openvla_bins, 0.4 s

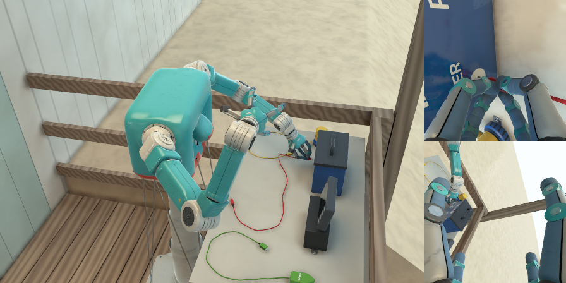R 148 -91 1376, 34 -38 86, 87 -21 -44, 126, tips 0 -73 123, 72 0 123, 0 72 123, -72 0 123. L 448 71 2108, 60 75 29, -76 64 -10, 3, tips 0 10 122, 2 0 117, 0 -6 118, -15 0 123. Base. Camera 1395, -4 -80 -60

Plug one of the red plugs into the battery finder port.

128 128 128 128 128 128 255 128 128 128 128 128 128 128 128 128 128 128 128 136 129 125 128 130 127 0 128 128 128 128 128 128 128 128 128 128 128 128 128 128 128
